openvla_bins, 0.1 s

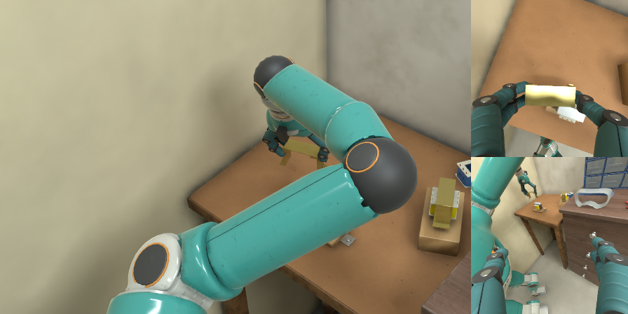R 197 375 650, 7 -27 96, 99 13 -4, 126, tips 0 -75 146, 12 74 147, -12 74 147. L 126 -12 1216, 26 49 83, 88 23 -41, 64, tips 0 42 145, 12 -39 147, -12 -39 146. Base. Camera 945, -10 -74 -66

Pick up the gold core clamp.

128 128 128 128 128 128 255 128 128 128 128 128 128 128 128 128 131 137 119 130 139 137 99 128 128 128 128 128 128 128 128 128 128 128 128
